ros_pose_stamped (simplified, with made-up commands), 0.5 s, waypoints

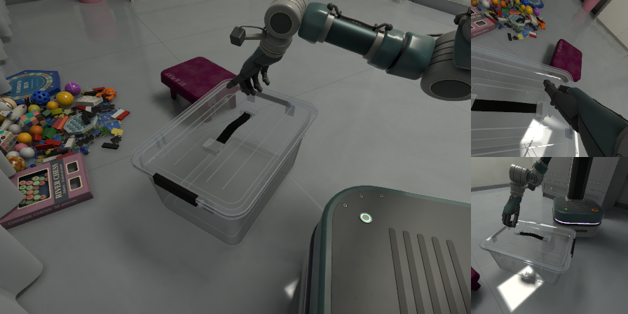R 373 -397 258, -18 21 -96, 68 -68 -28, 0, tips 65 96 80, 23 80 105, 5 84 111, -13 78 106, -32 69 91. Camera 275 211 666, 18 -68 -71, -97 -25 0
pose: {position: {x: 0.3728, y: -0.3967, z: 0.2583}, orientation: {x: -0.916, y: -0.375, z: 0.042, w: 0.134}}
gripper: {position: 0.0000}
thumb: {thumb_x: 0.0646, thumb_y: 0.0956, thumb_z: 0.0798}
index: {index_x: 0.0229, index_y: 0.0805, index_z: 0.1051}
middle: {middle_x: 0.0047, middle_y: 0.0841, middle_z: 0.1114}
ring: {ring_x: -0.0130, ring_y: 0.0779, ring_z: 0.1061}
little: {little_x: -0.0321, little_y: 0.0688, little_z: 0.0910}

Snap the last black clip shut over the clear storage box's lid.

pose: {position: {x: 0.3037, y: -0.5021, z: 0.2387}, orientation: {x: -0.981, y: -0.040, z: 0.010, w: 0.188}}
thumb: {thumb_x: 0.0652, thumb_y: 0.0960, thumb_z: 0.0792}
index: {index_x: 0.0231, index_y: 0.0800, index_z: 0.1051}
middle: {middle_x: 0.0046, middle_y: 0.0839, middle_z: 0.1114}
ring: {ring_x: -0.0134, ring_y: 0.0774, ring_z: 0.1057}
little: {little_x: -0.0314, little_y: 0.0686, little_z: 0.0908}
